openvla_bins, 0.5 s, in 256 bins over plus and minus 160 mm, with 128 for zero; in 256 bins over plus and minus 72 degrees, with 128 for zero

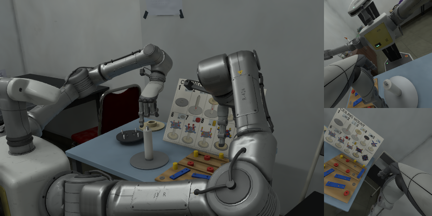R 200 78 931, 4 95 31, 68 -26 68, 104, tips 9 -10 133, 25 112 135, 7 113 135, -11 113 131. L -52 43 1257, 5 95 31, 41 -30 86, 72, tips 9 10 133, 16 -111 135, 7 -47 84, -11 -43 71. Base. Camera 611, -5 -95 -31

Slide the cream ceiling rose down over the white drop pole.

128 128 128 128 128 128 255 128 128 128 128 128 128 128 128 128 128 128 128 127 115 156 128 112 126 130 130 115 128 128 139 129 128 128 127 128 128 128 128 128 128
